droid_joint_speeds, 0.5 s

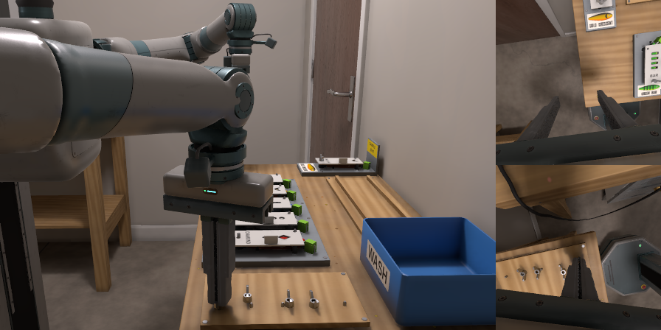R joints 118 77 -122 134 -89 82 -14, 410 -394 21, 0 0 -100, -93 36 0, 2. L joints 93 63 -73 128 104 -105 68, 449 323 135, 0 0 -100, 2 -100 0, 80. Torso joints 623. Base. Camera 427 -909 350, 4 96 -28, 100 -4 0

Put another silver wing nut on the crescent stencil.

[0.10, -0.10, 0.11, 0.03, 0.18, 0.11, 0.03, 1.00, 0.00, 0.00, 0.00, 0.00, 0.00, 0.00, 0.00, 0.37, 0.000, 0.000, 0.000, 0.000]
